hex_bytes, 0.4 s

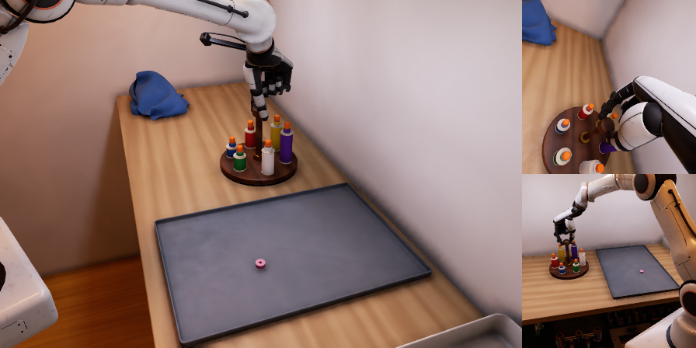R -1 432 1014, 0 100 -1, 25 1 97, 4, tips 2 48 176, 39 85 178, 10 63 99, -14 59 88, -31 58 79. Base. Camera 603, 0 53 85, 100 -1 0

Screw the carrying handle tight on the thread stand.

800800800800800800FFF87A7DC7F078D82F7FC800800800800800800800800800800800800
